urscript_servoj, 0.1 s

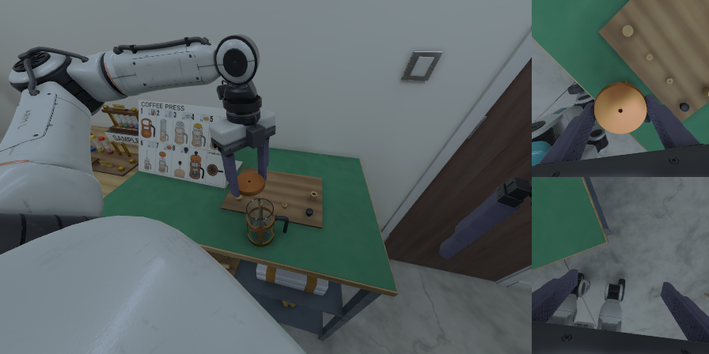R joints 115 34 -93 101 -67 97 -112, 422 -127 235, 0 0 -100, 0 -100 0, 128. L joints 133 70 -115 123 110 -96 135, 350 309 196, 0 0 -100, 100 -9 0, 76. Torso joints 365. Base. Head 42 40. Camera 133 57 492, 57 51 -64, 67 -74 0
servoj([2.0099, 0.5873, -1.6246, 1.7621, -1.1744, 1.6867, -1.9529]) # right
rq_move(0) # right
servoj([2.3231, 1.2255, -2.0048, 2.1389, 1.9223, -1.6769, 2.3549]) # left
rq_move(104) # left
set_torso([0.365])
set_base([0.000, 0.000, 0.0000])
set_head([0.7362, 0.6992])

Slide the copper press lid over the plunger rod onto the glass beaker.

servoj([2.0095, 0.5885, -1.6248, 1.7625, -1.1747, 1.6863, -1.9535]) # right
servoj([2.3203, 1.2035, -2.0049, 2.1462, 1.9184, -1.6750, 2.3771]) # left
rq_move(116) # left
set_head([0.7333, 0.6996])
